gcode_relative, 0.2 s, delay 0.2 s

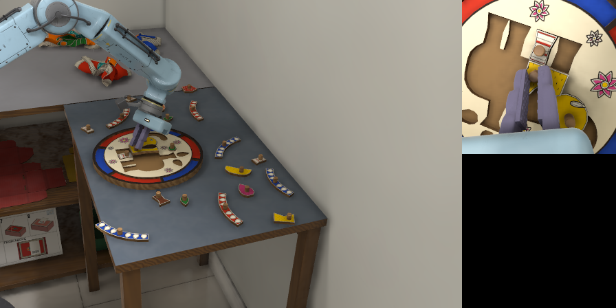R 580 -8 50, -50 -29 -82, -49 87 -1, 11. Base. Camera 292 -1278 831, 35 77 -53, 92 -38 6

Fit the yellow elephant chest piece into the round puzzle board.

G91 G1 X0.0 Y0.0 Z-3.1 A0.0 B0.0 C0.0 S0.4
